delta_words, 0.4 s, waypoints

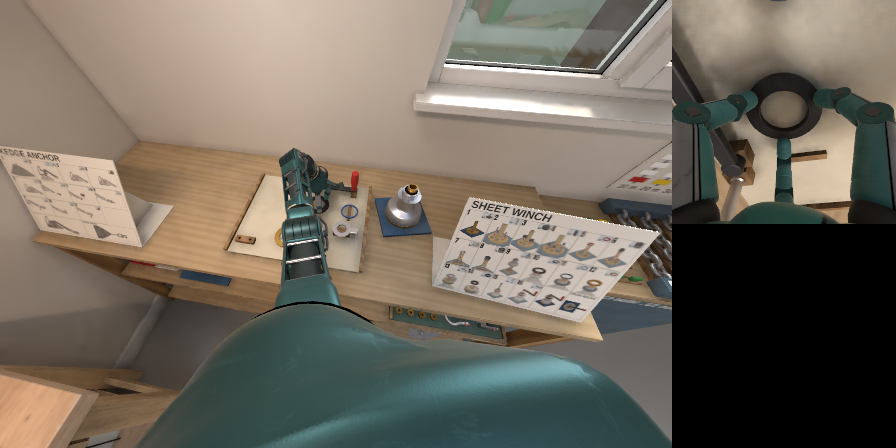R -71 673 564, 0 100 0, -76 0 -65, 69, tips 0 -40 152, 38 22 152, -38 22 152. Base. Camera 704, 0 83 56, 100 0 0

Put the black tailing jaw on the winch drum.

R up 16 tipaway 0 close 15t500513497i480488494m520488494 B500500500
